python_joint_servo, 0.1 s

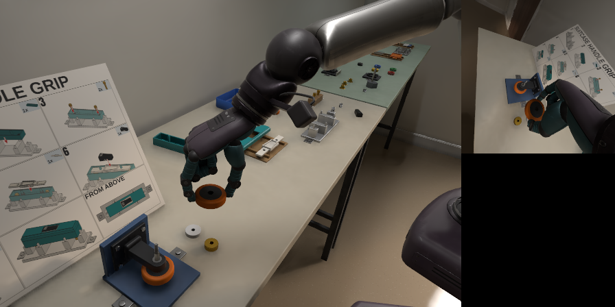R joints -21 29 50 87 -31 38 13, 347 497 935, 0 0 -100, 42 91 0, 28, tips 15 18 124, 15 76 125, 6 45 62, -10 43 56, -22 42 51. Torso joints 515. Base. Camera 20 760 1263, 63 -58 -52, -64 -76 7
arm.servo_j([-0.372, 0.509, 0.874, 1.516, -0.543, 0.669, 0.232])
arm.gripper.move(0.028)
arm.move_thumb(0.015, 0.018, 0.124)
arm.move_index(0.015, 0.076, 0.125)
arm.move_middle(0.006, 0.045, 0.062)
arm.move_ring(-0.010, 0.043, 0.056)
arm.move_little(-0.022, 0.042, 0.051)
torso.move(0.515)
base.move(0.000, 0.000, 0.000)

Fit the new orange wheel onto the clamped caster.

arm.servo_j([-0.530, 0.686, 0.854, 1.281, -0.597, 0.750, 0.151])
arm.gripper.move(0.012)
arm.move_thumb(0.016, 0.039, 0.120)
arm.move_index(0.017, 0.055, 0.121)
arm.move_little(-0.021, 0.041, 0.051)
